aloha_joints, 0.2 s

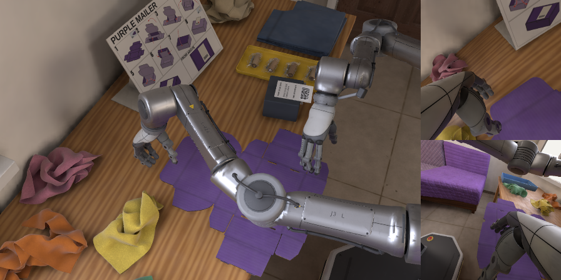R joints 52 52 -48 142 86 -70 23, 392 -49 853, -32 2 -95, 25 97 -6, 104, tips 9 -10 133, 25 113 135, 7 112 136, -11 113 131. L joints 77 23 -49 50 60 -89 35, 803 139 842, -43 1 -90, -90 1 43, 59, tips 12 -13 134, 25 -89 135, 6 -89 135, -11 -89 131. Torso joints 586. Base. Camera 364 771 1832, 27 -58 -77, -91 -41 -1
[1.335, 0.408, -0.860, 0.874, 1.053, -1.561, 0.608, 0.57, 0.012, -0.013, 0.134, 0.025, -0.089, 0.135, 0.006, -0.089, 0.135, -0.011, -0.089, 0.131, 0.902, 0.909, -0.833, 2.472, 1.509, -1.225, 0.404, 1.00, 0.009, -0.010, 0.133, 0.025, 0.113, 0.135, 0.007, 0.112, 0.136, -0.011, 0.113, 0.131, 0.586, 0.000, 0.000, 0.000]

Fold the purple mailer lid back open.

[1.334, 0.409, -0.860, 0.876, 1.051, -1.559, 0.610, 0.57, 0.012, -0.013, 0.134, 0.025, -0.090, 0.135, 0.006, -0.089, 0.135, -0.011, -0.089, 0.131, 0.895, 0.877, -0.837, 2.449, 1.604, -1.209, 0.238, 1.00, 0.009, -0.010, 0.133, 0.025, 0.112, 0.135, 0.006, 0.112, 0.136, -0.011, 0.113, 0.131, 0.585, 0.000, 0.000, 0.000]
